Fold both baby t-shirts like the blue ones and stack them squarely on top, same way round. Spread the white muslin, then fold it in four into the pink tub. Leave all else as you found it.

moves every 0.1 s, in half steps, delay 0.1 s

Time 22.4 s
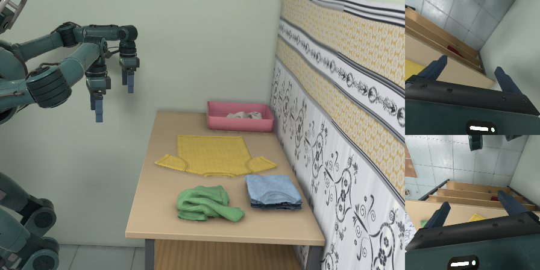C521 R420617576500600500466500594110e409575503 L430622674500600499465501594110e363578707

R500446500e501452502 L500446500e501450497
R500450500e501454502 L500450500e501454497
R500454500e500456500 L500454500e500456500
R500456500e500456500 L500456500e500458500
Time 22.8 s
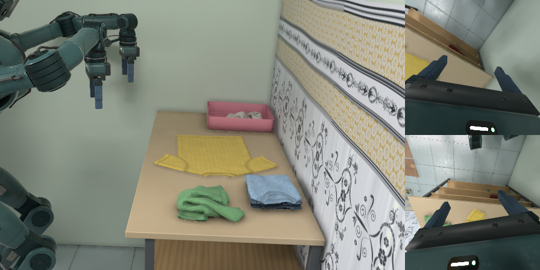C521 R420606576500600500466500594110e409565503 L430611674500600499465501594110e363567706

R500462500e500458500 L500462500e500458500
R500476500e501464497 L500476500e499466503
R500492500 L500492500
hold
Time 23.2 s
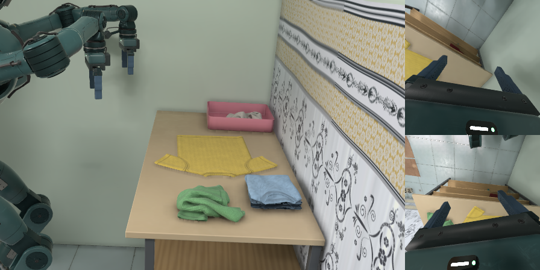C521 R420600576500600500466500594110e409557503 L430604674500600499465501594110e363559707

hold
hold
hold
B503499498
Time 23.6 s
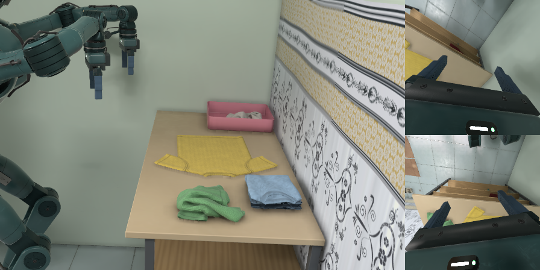C521 R420600576500600500466500594110e409556503 L430604674500600499465501594110e363559707

B512497493
B526494486
B540490478
B550486471
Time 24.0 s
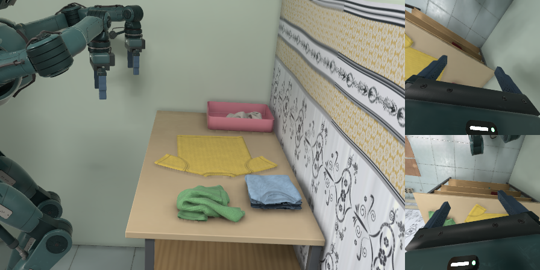C521 R426600574500600500468500595110e412556502 L438604671500600499467501595110e370559706

B557484467
B560483466
B560483466
B554485469
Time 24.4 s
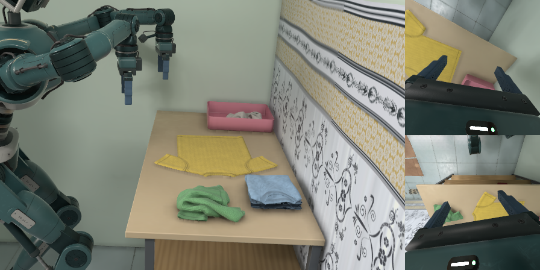C521 R448600565500600500477500597110e427556495 L470604661500600499476501597110e403559703

B545488473
B532491481
B519495489
hold
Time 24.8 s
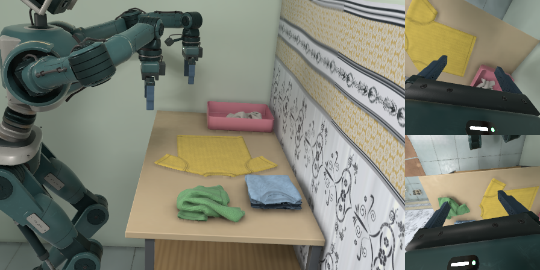C521 R464600558500600500484500599110e439556488 L492605652499600499483500599110e431559697

B500500499
B500500499
B503499498
B505499498
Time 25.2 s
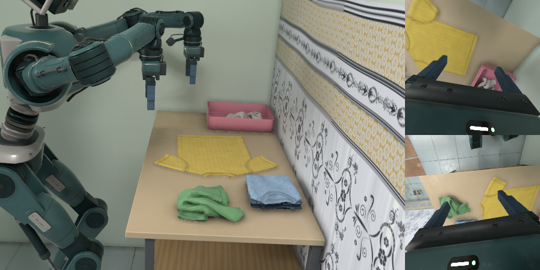C521 R464600557500600500485500599110e440556488 L493604651500600499484501599110e434559696

B505499498
B506499497
B506498496
B507498496
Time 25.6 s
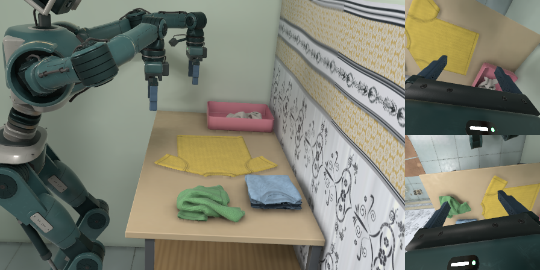C521 R466600556500600500485500599110e441556487 L496604650500600499485501599110e437559696

B508498496
B509498495
B509498495
B509498495
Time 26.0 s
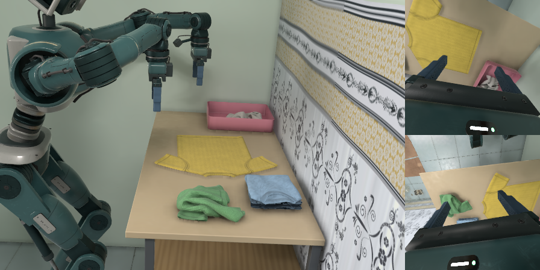C521 R469600555500600500487500599110e443556486 L500604648500600499486501599110e441559695

B510498495
B510497494
B511497494
B511497494
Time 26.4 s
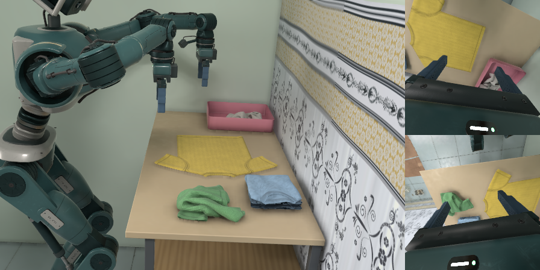C521 R473600553500600500488500599110e445556484 L505604646500600499487501599110e447559693

B511497494
B510497493
B511498493
B511498494
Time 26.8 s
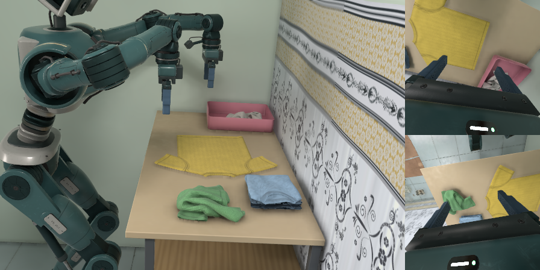C521 R476600550500600500490500600110e448556482 L510604642500600499489501599110e453559691

B511497494
B510497494
B510497494
B509498495
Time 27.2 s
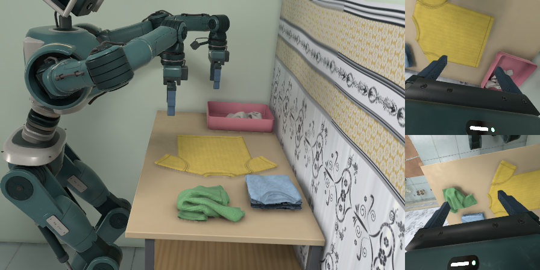C521 R481600547500600500492500600110e451556480 L516604639500600499491500600110e461559689

B509498495
B508498495
B508498496
B507498496
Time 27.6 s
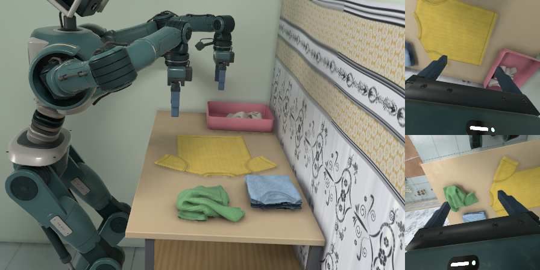C521 R483600546500600500493500600110e452556479 L520604637500600499492501600110e465559688

B506499497
B505499497
B505499497
B504499498
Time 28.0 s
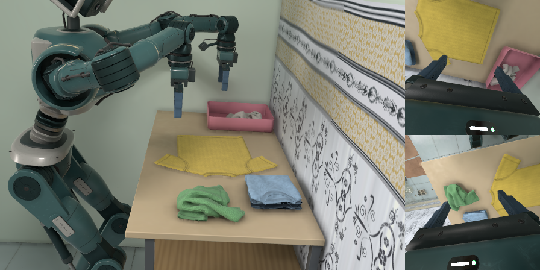C521 R485600545500600500494500600110e454556478 L523604635500600499494501600110e469559686

B503499498
hold
hold
hold
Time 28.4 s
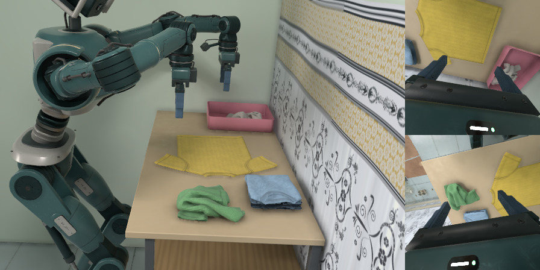C521 R486600544500600500495500600110e455556477 L524604635500600499494501600110e470559686

hold
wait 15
B500496500
B499488500
B498480500
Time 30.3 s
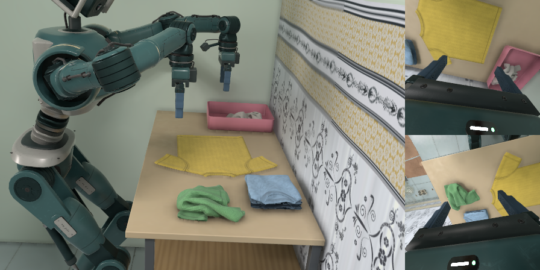C521 R486600543500600500495500600110e455556476 L524604633500600499494501600110e470559684

B498475500
B498475500
B498480500
B499488500
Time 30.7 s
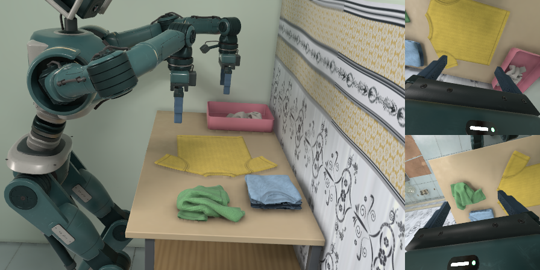C521 R486600533500600500495500600110e454556468 L524604624500600500494500600110e470559676

hold
hold
hold
hold
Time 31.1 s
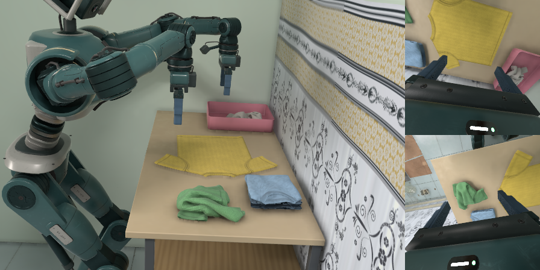C521 R486600531500600500495500600110e454556465 L524604622500600499494501600110e470559673

hold
hold
R499502503500502500495 L498502501500500500495
R497508511500514500500 L493508504501500497500
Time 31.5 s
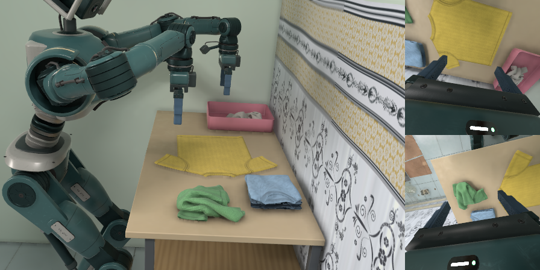C521 R486600531500600500495500600110e454556465 L524604622500600499494501600110e470559673

R496518521500526500494 L486516508500500493493
R493524530500532500500 L482522513500500493500
R492528533500532500494 L481524514500500493494
R491530536500532500500 L478526514500500493500
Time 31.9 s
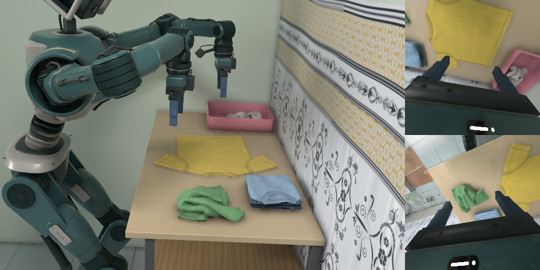C521 R485604536500600500513500599095e457556467 L521608624504600500494500600095e468560677

R492532540500534500495 L474530516499500494495
R490534546500534500500 L472532519499500494500
R489538547500532500494e530492533 L472534519500500493494
R489540547502532499500e529494536 L470536520500500493500
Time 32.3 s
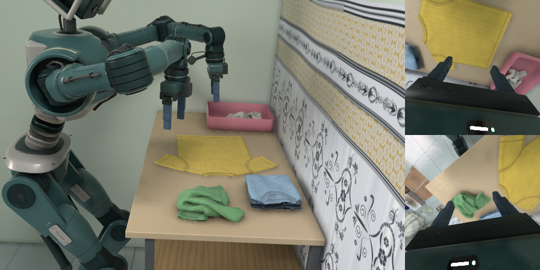C521 R483611545500600499536501593084e462555472 L516614627509600500494501600084e464563684

R488540549502532499495e531496540 L469536519500500493495
R487542552500534500500e535500546 L468538520500500493500
R488542554500534500495e536500551 L469540522500500493495
R490544553502534499500 L467540523500500493500
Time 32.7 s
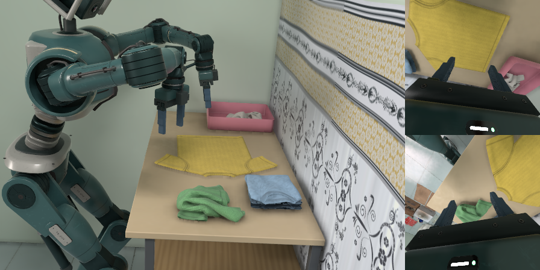C521 R480619555500600499557501582073e469554481 L509622631515599500494501600073e458566692

R488544554502532499494 L467540523500500493494
R487542552500532500500 L468538520500500493500
R488542554500532500495 L468538520499500494495
R488542554502534499500 L469538522500500493500e467512527
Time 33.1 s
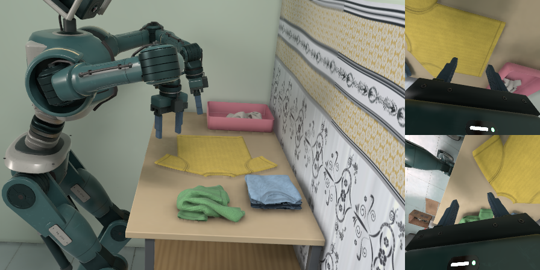C521 R478630568500600499577501564062e478556496 L501631636521598500494501600061e450571700

R487542552502534499494 L469538522500500493495
R487540548500532500500 L471536518500500493500
R489538547500532500495 L471536518500500493494
R490536546502532499500 L472534519500500493500
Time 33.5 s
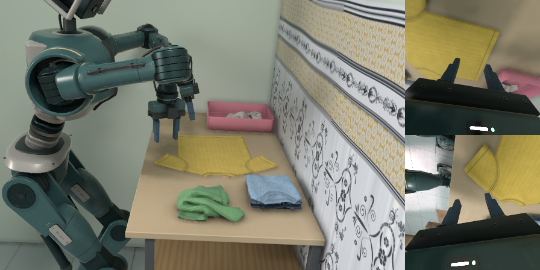C521 R475637577500600499589501546051e482558505 L496638640525597500494501600052e445574703

R491534543502532499495 L474530518500500493495
R492532540502534499500 L476528515500500493500
R493528535500534500494e507512545 L478526514499500491495
R493524530500534500500e504506537 L481524511499500491500
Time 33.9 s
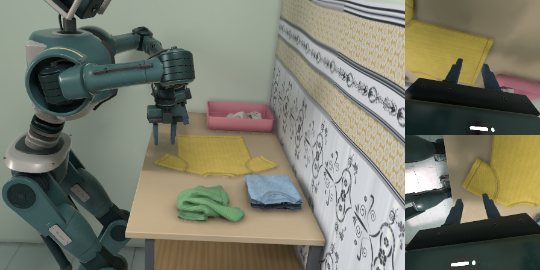C521 R473645587500600500598500521040e485562518 L490645644531595500494502600040e437578708

R492520526500530500500 L484520512
R496512516502518499500 L490512506501500497500
L497504502
hold
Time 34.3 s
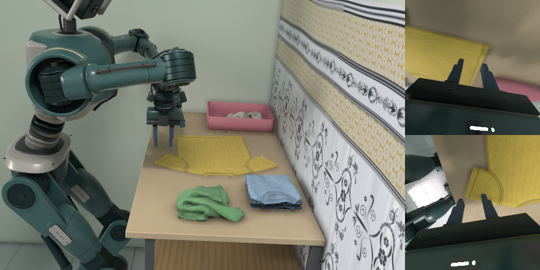C521 R473648590501600500600499506040e485563523 L487648645534594500494502600040e434579710

R499500498500500500500
R500500500
R500502500 L500502500500500500497
R503514501 L498512501
R504526500 L495524503
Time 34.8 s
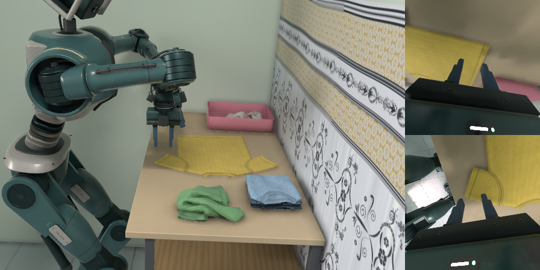C521 R472648590501600500600499506040e485564523 L487648645534594501494501600037e434580710

R506530499 L493528504
R506528499500500500497 L493528504
R504526500 L495524503
R503526501 L495524503500500500496
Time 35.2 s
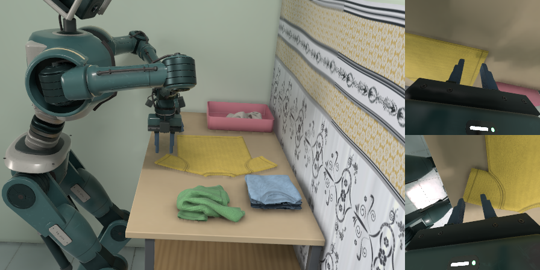C521 R474654590500600500600500506037e486567524 L486654646534594501494501600037e434582710

R503522501 L497522502e502504499
R502520499 L498520501e503498501
R503518498 L498516501
R502516499 L498514501
